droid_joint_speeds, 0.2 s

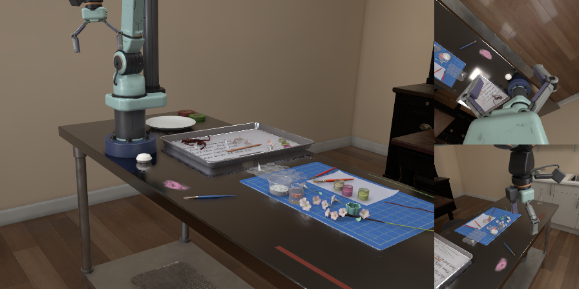R joints -10 15 -73 94 -64 67 -146, 261 -203 353, 12 2 -99, -55 -83 -8, 92. Camera 1369 -658 472, -77 57 -29, 59 81 3

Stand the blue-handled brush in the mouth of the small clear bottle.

[0.00, 0.00, 0.00, 0.00, 0.00, 0.00, 0.00, 0.00]
